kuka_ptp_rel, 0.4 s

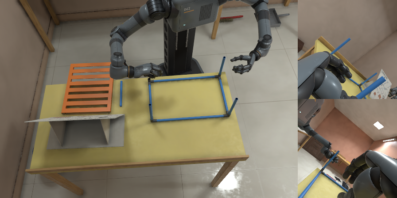R joints -21 47 38 118 134 -90 -64, 362 -326 938, 16 62 -77, 17 75 64, 29, tips 17 24 123, 26 70 124, 6 70 124, -13 40 67. L joints -12 57 -7 123 141 -39 3, 421 116 903, -24 -97 1, -97 24 -1, 39, tips 17 -19 123, 26 -75 125, 6 -75 125, -13 -40 66. Torso joints 568. Base. Camera 1136 -540 2051, -50 10 -86, 30 95 -6

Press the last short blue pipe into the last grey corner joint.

R: PTP_REL {A1 -3.22, A2 4.95, A3 3.81, A4 -7.04, A5 -5.68, A6 -7.35, A7 -5.29}
R: GRIP(29.6)
L: GRIP(39.7)
